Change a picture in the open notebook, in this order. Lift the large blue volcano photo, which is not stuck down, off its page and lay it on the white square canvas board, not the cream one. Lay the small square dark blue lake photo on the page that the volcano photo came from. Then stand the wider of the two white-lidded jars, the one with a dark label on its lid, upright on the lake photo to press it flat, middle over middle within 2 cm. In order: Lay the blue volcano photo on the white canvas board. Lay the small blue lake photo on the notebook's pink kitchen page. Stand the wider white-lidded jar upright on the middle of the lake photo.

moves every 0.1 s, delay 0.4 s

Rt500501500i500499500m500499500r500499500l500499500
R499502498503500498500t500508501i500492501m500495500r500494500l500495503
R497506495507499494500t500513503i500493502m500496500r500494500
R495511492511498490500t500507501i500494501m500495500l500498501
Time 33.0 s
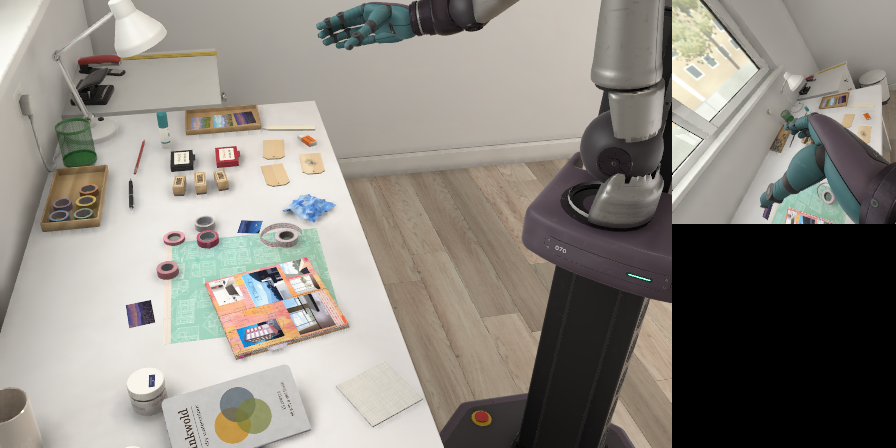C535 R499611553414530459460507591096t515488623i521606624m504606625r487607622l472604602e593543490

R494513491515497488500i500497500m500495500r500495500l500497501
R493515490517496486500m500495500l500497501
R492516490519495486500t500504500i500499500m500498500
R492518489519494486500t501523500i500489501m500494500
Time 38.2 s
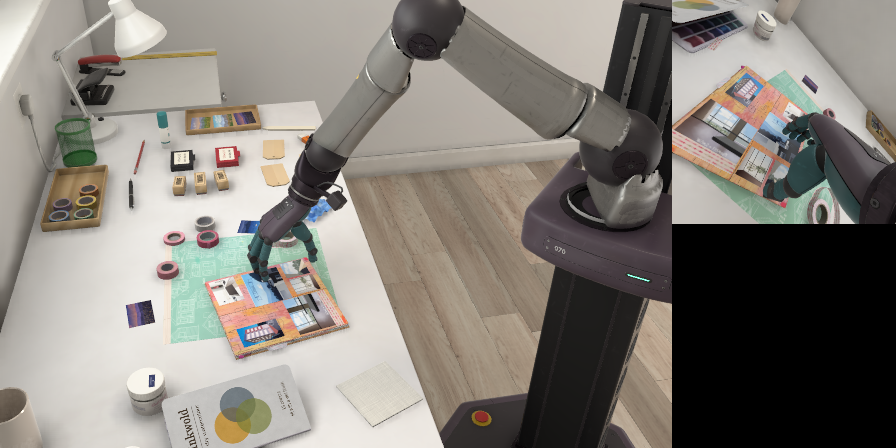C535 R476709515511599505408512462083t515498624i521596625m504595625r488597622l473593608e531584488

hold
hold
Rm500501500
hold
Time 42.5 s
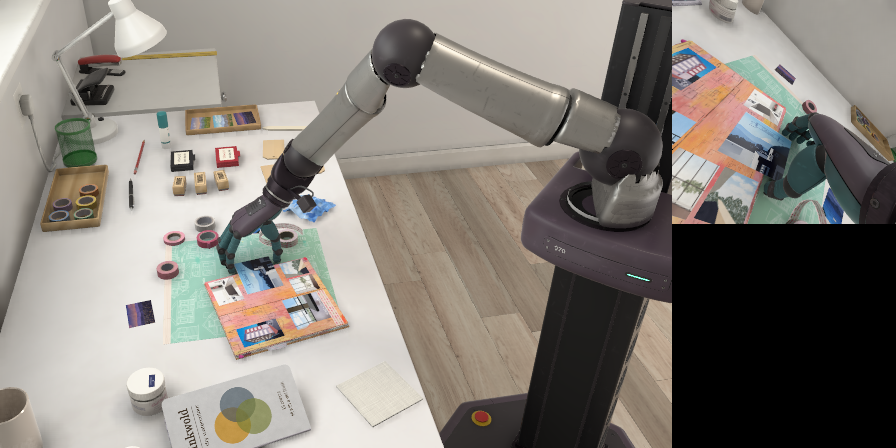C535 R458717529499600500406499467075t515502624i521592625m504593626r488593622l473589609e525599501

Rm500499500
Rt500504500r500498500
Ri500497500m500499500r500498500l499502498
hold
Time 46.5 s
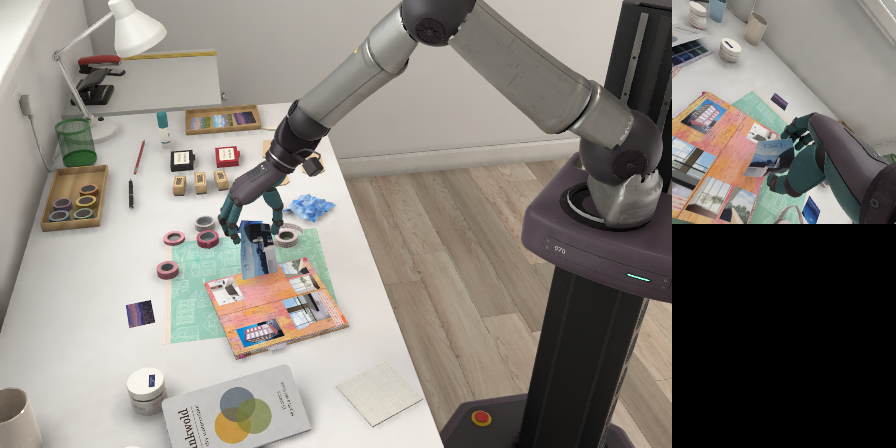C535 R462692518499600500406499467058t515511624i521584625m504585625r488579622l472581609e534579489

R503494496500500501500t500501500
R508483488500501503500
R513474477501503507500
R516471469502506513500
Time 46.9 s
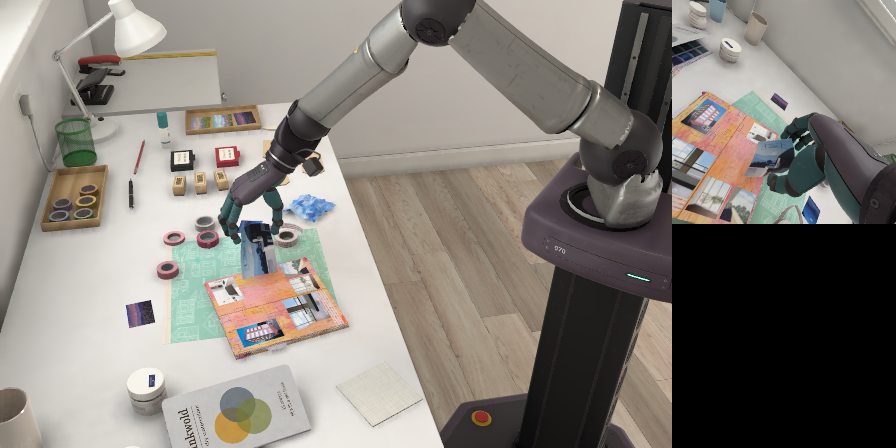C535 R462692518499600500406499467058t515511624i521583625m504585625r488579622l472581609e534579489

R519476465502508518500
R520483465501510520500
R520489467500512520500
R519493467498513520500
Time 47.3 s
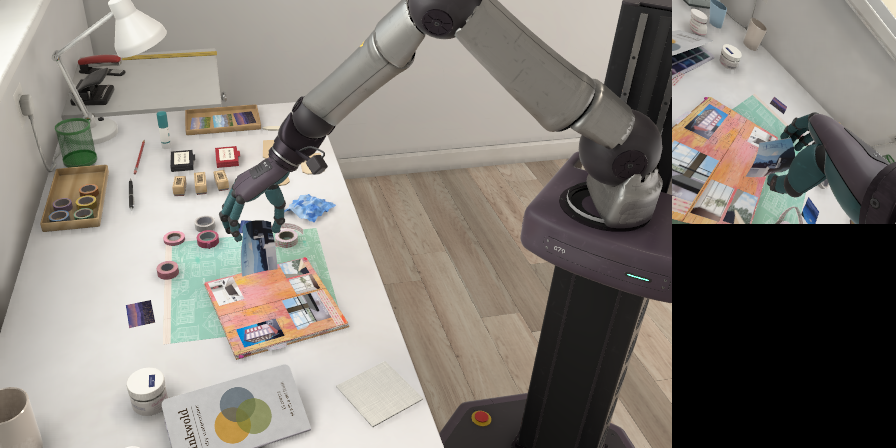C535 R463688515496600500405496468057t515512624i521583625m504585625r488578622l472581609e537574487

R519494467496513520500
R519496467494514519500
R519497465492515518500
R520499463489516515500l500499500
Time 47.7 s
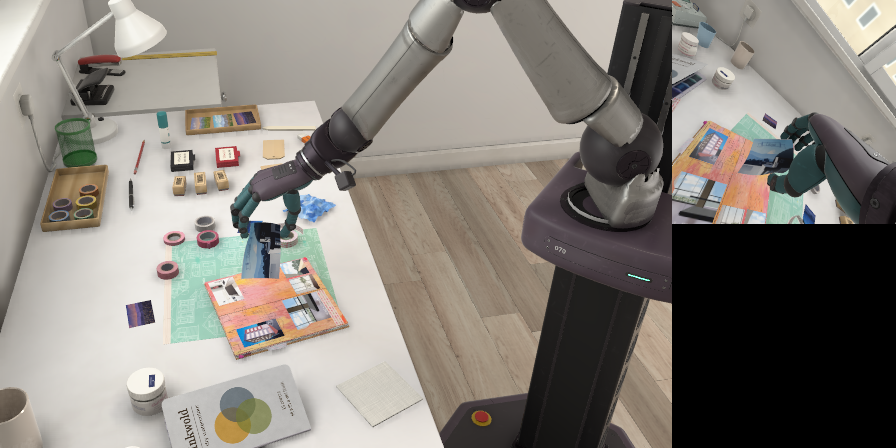C535 R468681503475597502406476478057t515512624i521583625m504585625r488578622l472581609e546565481

R520500460487516511500
R521502459485516506500
R521503458483517503500i500499500m500499500
R521504458482517500500
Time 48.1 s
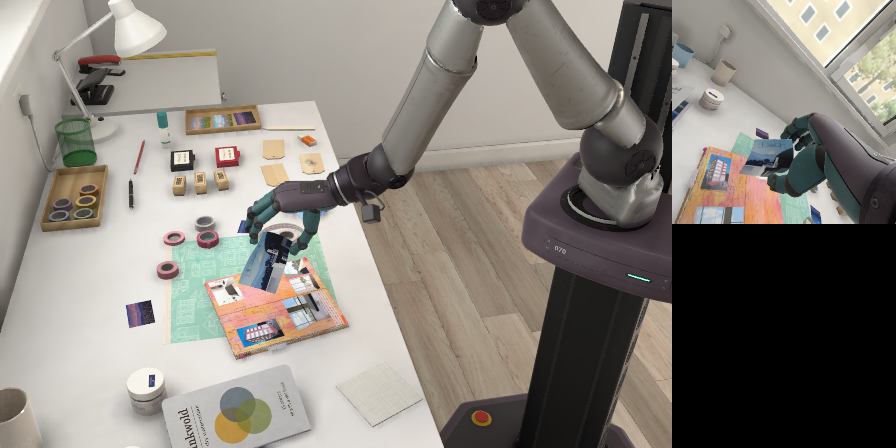C535 R474679491454589502411455495057t515512624i521583625m504585625r488578622l472581609e547566469

R521506458482517498500t500501500
R521507459483517497500
R522508460483517496500
R522509462484517494500r500499500
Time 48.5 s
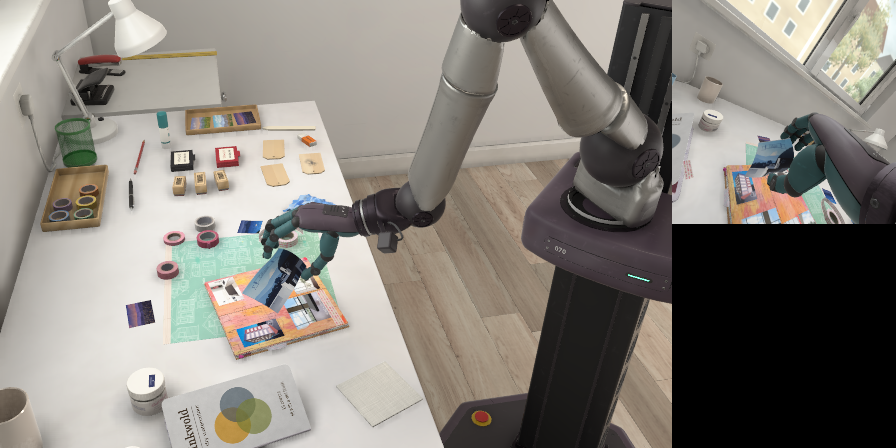C535 R480679477446584497417448520057t515512624i521583625m504584625r488578622l472580609e549567460

R521509464485517492500t500501500
R520510467488517488500i500499500
R519510470491516485500
R517510473494515482500
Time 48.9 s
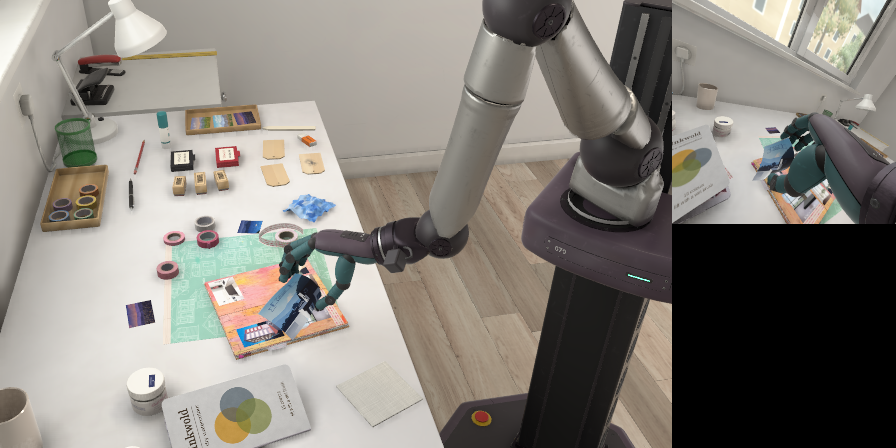C535 R487682463447584491422456546056t515512624i521583625m504584625r488578622l472580609e554566452

R517510476497514480500
R516511479499513479500
R516512481501512479500
R516512485503511479500
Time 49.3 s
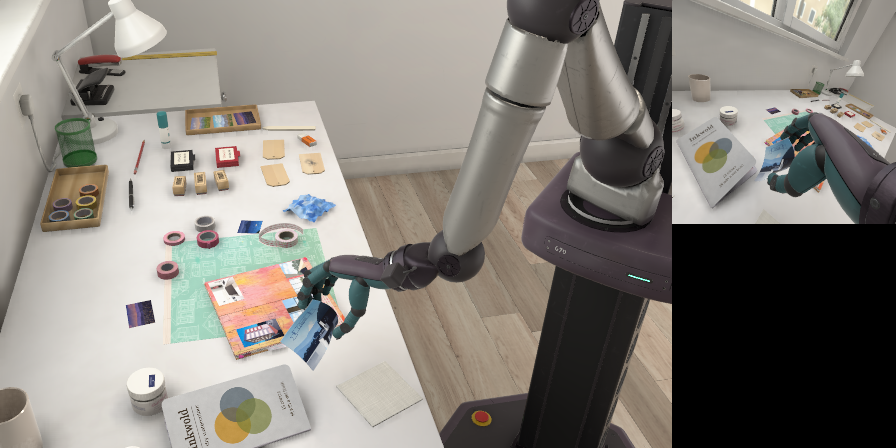C535 R494685451455589488430473566056t515512624i521582625m504584625r488578622l472580609e560564448

R518513490505510480500
R520513497505508482500
R524514504504506485500
R529514513503504490500
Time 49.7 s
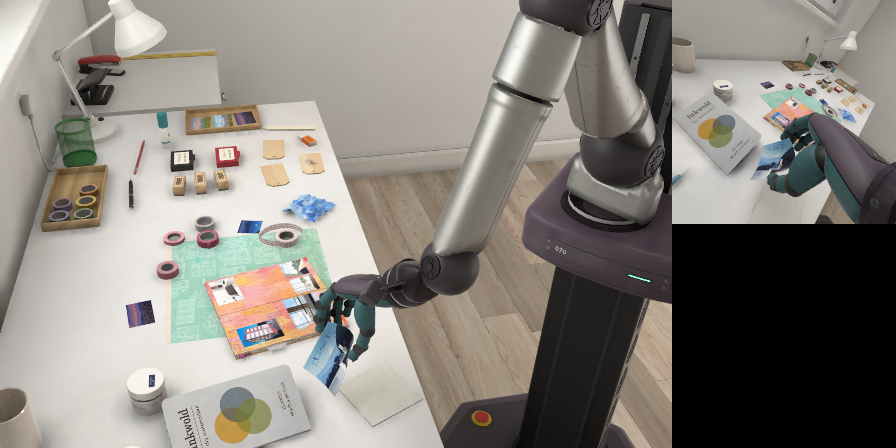C535 R500689444474596492437490577056t515512624i521582625m504584625r488578622l472580609e562562448

R533516519502502494500
R534521522
R531527520
R526533517
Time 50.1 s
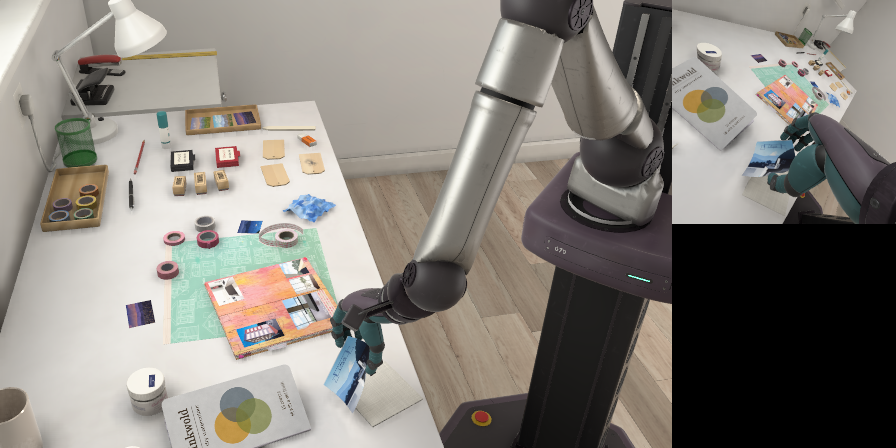C535 R507694442495600499444498583056t515512624i521582625m504584625r488578622l472580609e558565449

R520536513
R513534509
R507527505
R503516503
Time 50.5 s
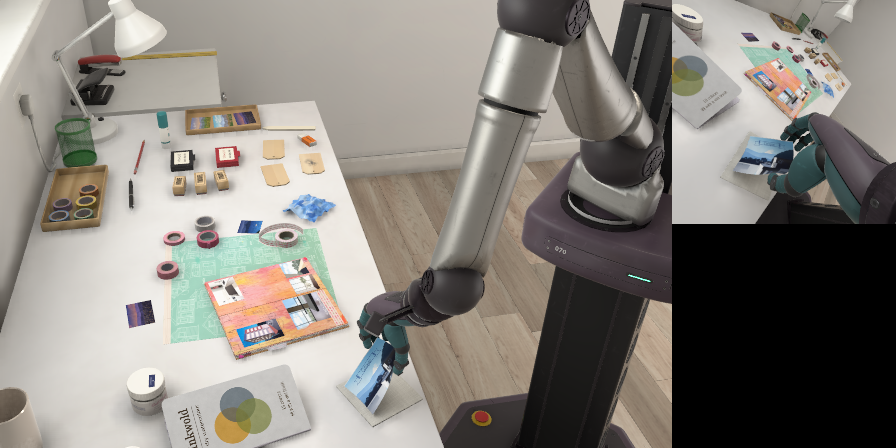C535 R518701448500600500445500584056t515512624i521582625m504584625r488578622l472580609e557566447

hold
hold
hold
hold
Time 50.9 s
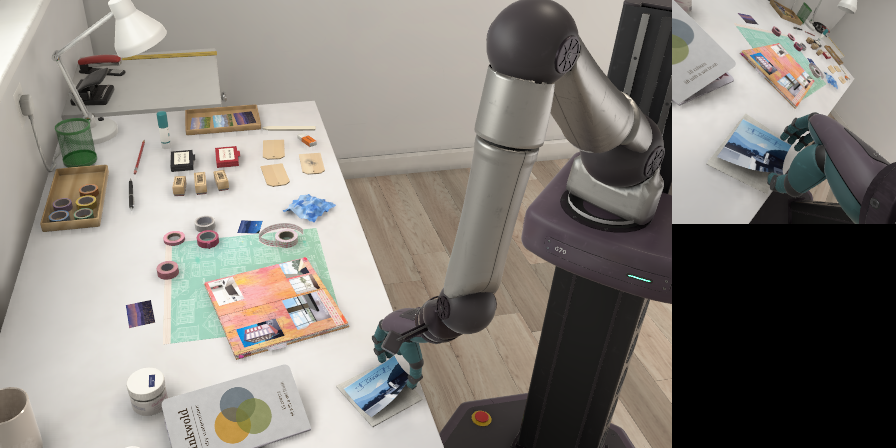C535 R524712451500600500445500584056t515512624i521582625m504584625r488578622l472580609e553574440

hold
hold
R500500501
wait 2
Ri500500501r500501500l500501500
Rt500493502i500507502m500507501r499509501l501505500
Rt500483501i500514501m500515501r500518500l500515498
Rt500480500i500515500m500518500r500522500l500521495
Ri500513498r500517499
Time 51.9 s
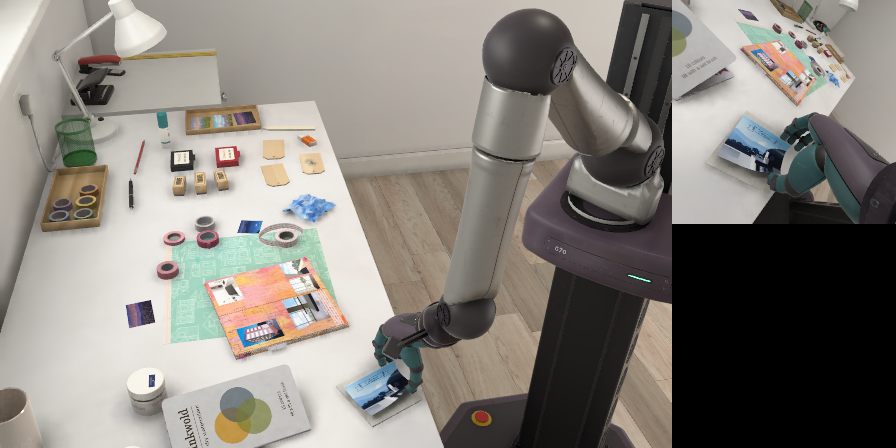C535 R524714452500600500445500584056t515512624i521582625m504584625r488578622l472580609e552576439

hold
hold
hold
Rt500499500
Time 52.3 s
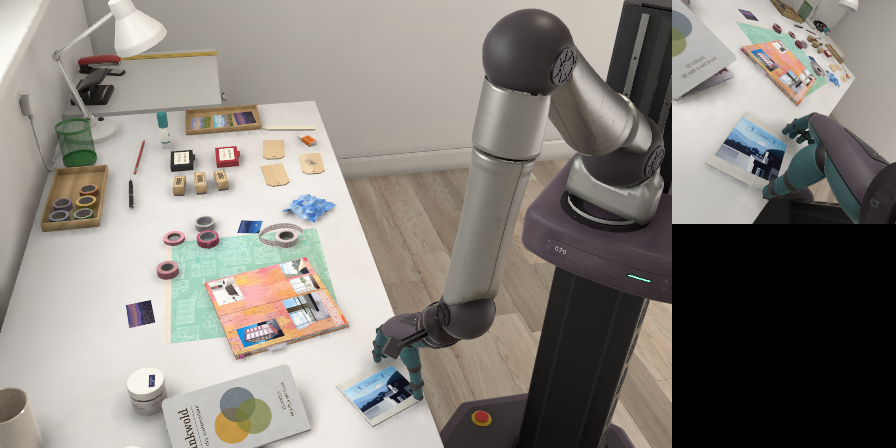C535 R524714452500600500445500584091t515494625i521598626m504600626r488598622l472598605e552576439

hold
R502498502
R505497504
R510493507
R514488509
R515483510
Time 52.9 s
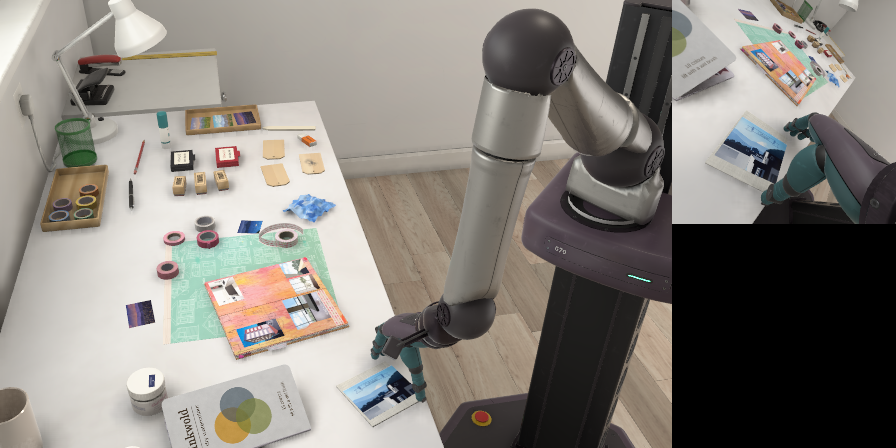C535 R524714452500600500445500584096t515490624i521603625m504603626r487603622l472602603e552576439

R513479509
R510479507
hold
R502493502
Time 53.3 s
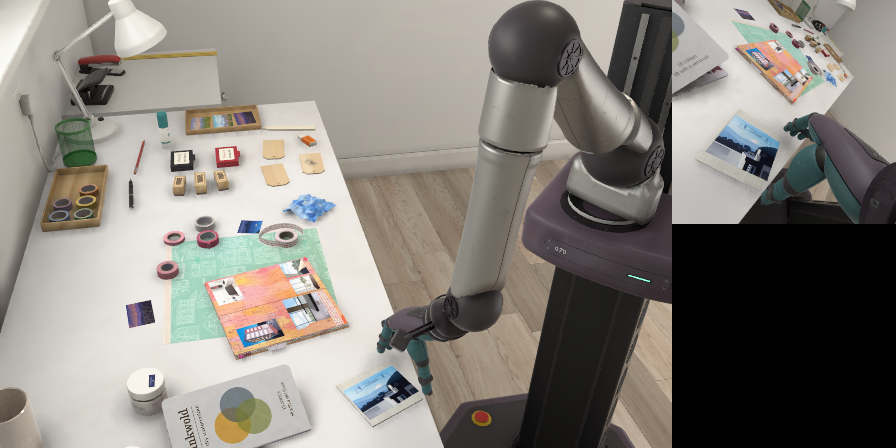C535 R527712454500600500445500584096t515490624i521603625m504603626r487603622l472602603e554574440

R501498501
hold
hold
hold
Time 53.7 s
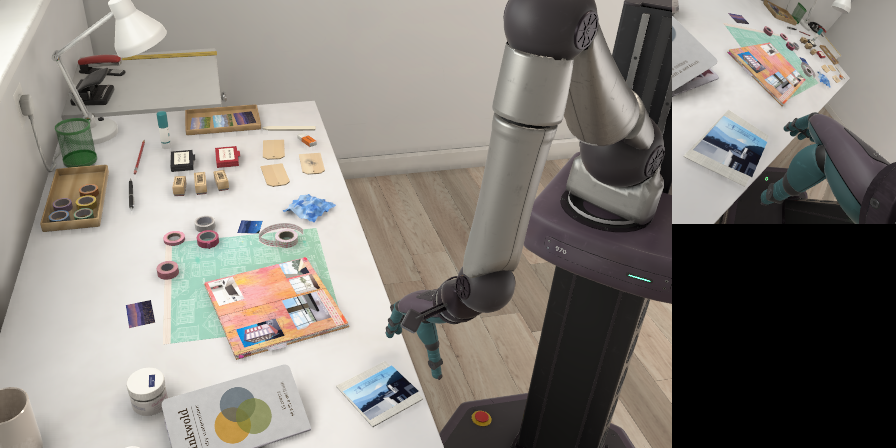C535 R530706456500600500445500584096t515490624i521603625m504603626r487603622l472602603e558568444

Ri499501500m500488499r500496500
Rt501499500i497502499m500465490r500473498l501487505
Rt500498500i495502499m501447468r501443475l505456501
Rt500498500m502456454r502446455l507439478
Rm502477462r502469452l505454454
Rt500499500r501493471l502482458
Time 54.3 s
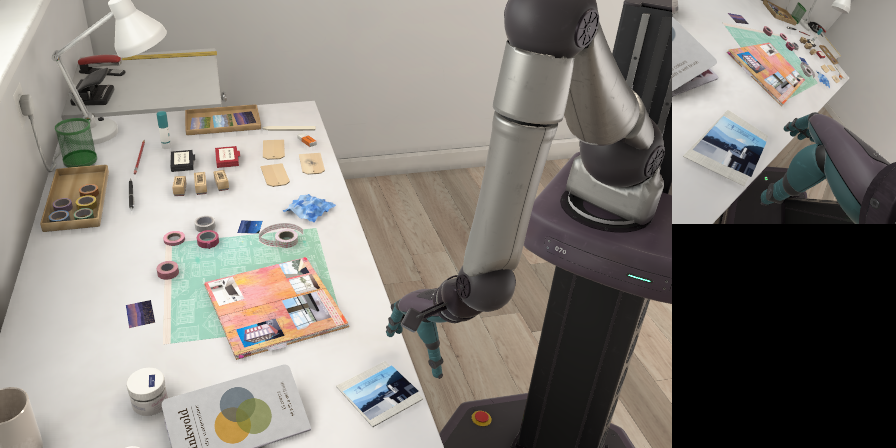C535 R530705456500600500445500584096t515490624i521604625m504600625r487603622l472602603e558567444

Rm500499494r501499488l500500477
Ri499500500m500500497l500501494
R499495503500500501500t500510501i499491501r500499497l500500497
R494484509500501504500t500516501i499489502m500500499
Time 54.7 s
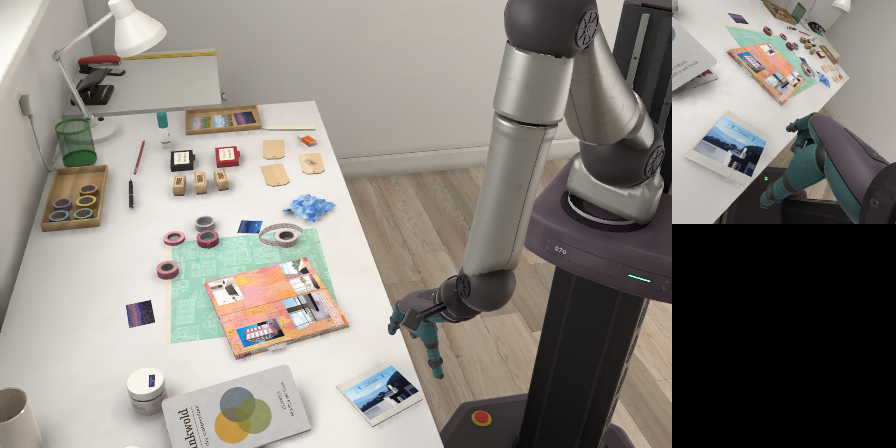C535 R530705456500600500445500584072t515488623i516605624m506544581r489541580l479540583e558567444

R489475517501502509500t500515499i500487500
R484473526502504515500t500511493i500488492
R480477532504505519500t500511486i500489488
R476483536506507521500t501510489i500491491
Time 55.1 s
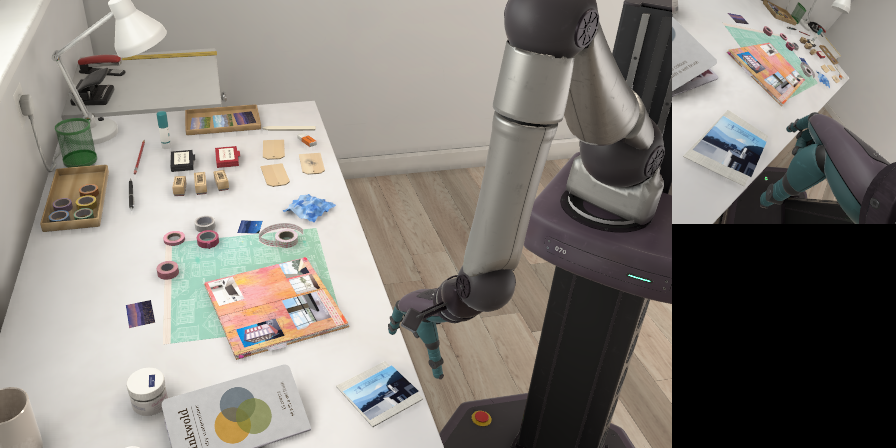C535 R530705456500600500445499584068t515490624i515603625m506544574r490540568l478539561e559567444

R473488540507508521500t500512498i501488498m500500498r500501498l501500499
R470490543508509521500t500501497i501497494m500500501r500501500l501500500
R467492547509509519500t499499496m500500501
R464494550510510517500t500497494m500500501r500500501l500500501
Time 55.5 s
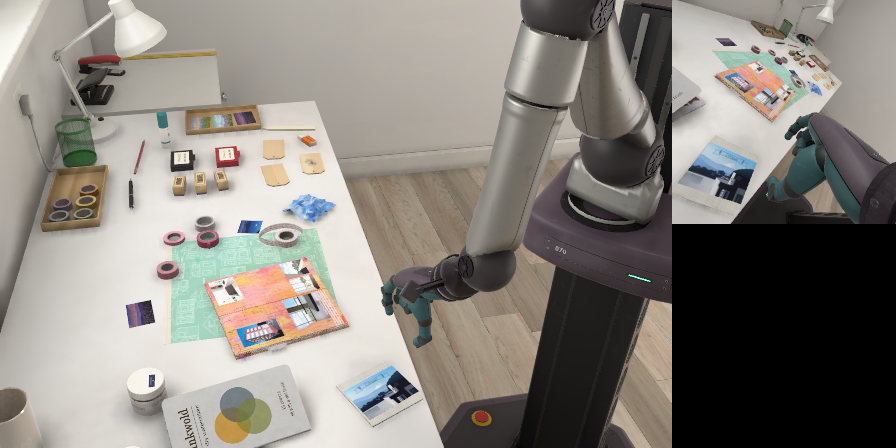C535 R524697463486599503449490586039t515510618i515584618m506543574r490540566l478539559e563563446

R462496552509511513500
R461498554507512509500
R460499555505511505500t500499500
R459501556503511503500
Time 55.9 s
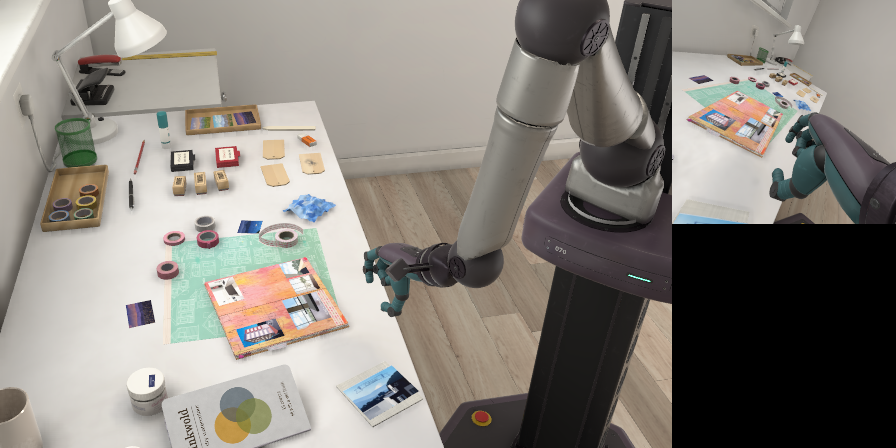C535 R514693477464592514462472588029t516516611i516577610m506543574r490541566l479539559e560568441

R459502556502511502500
R459504555502511502500
R459505555501511501500
R459506555500510501500
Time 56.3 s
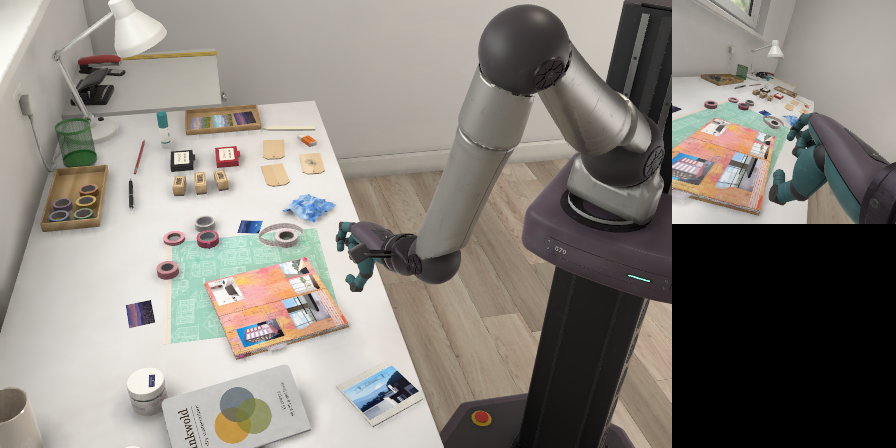C535 R500692495456586527478461589031t515515608i516579609m506543574r490540566l479539560e550576442

R460507555497510499500
R460508555492510496500
R460509554488509492500
R463510551484508489500
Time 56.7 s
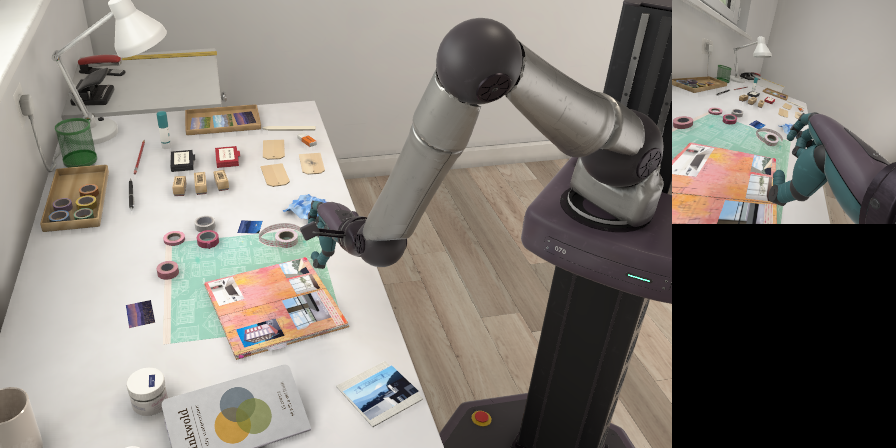C535 R486694514458584534490458590032t515515608i516579609m506543574r490540566l479539560e540583450

R466510546482507488500
R470510541481505488500
R473510537481504488500
R476512535480503488500
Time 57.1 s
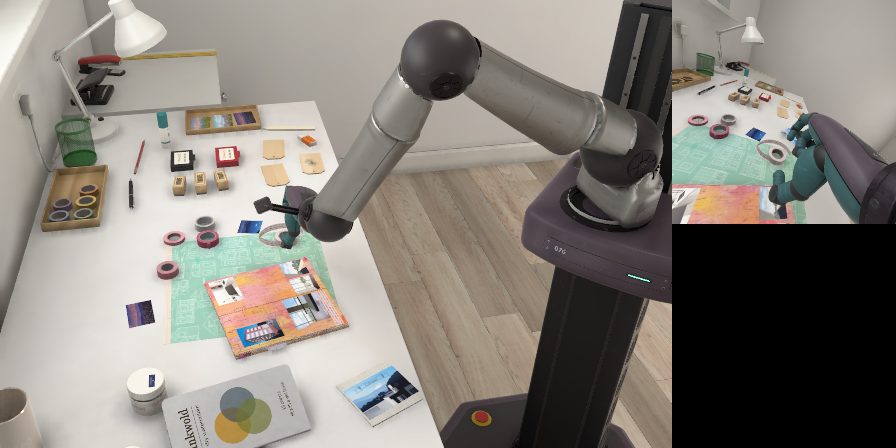C535 R472697532466588533500465594032t515515608i516579609m506543574r490540566l479539560e531587465

R478513532480503488500
R480516530481503488500
R482520526483502490500
R487524521488501493500
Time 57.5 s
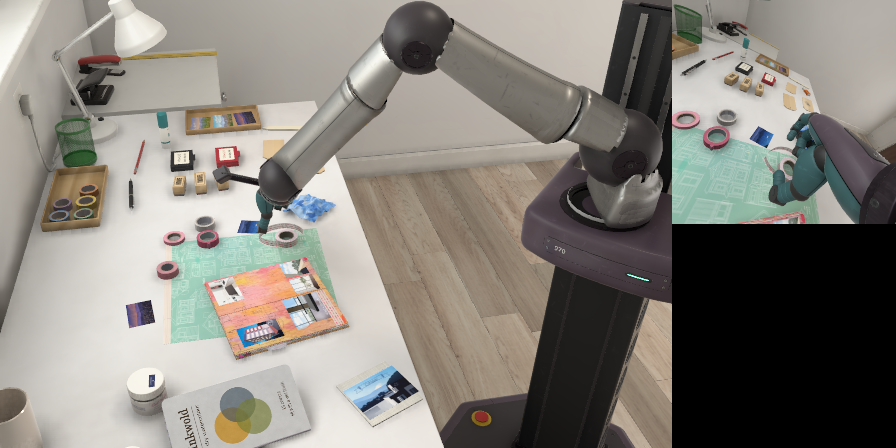C535 R461701546481597516503485599032t515515608i516579609m506543574r490540566l479539560e528590492

R491524515492500496500
R496516508
R499507503499500500500
hold
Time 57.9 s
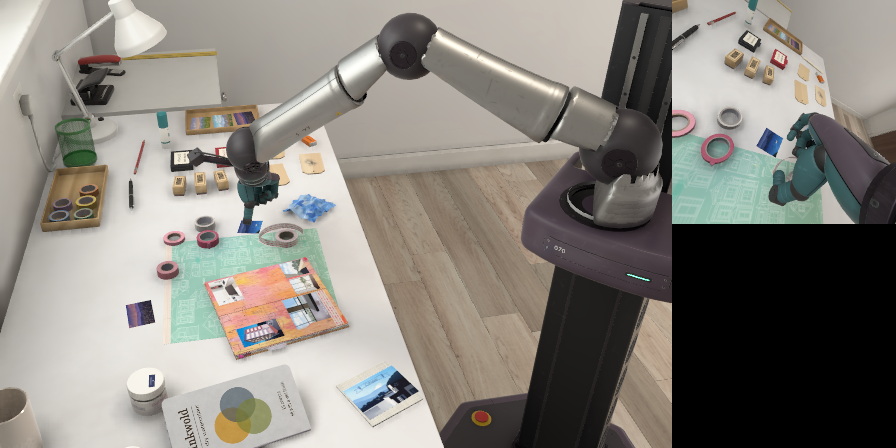C535 R454707556496600495507506600032t515515608i516579609m506543574r490540566l479539560e527602512

hold
hold
hold
hold
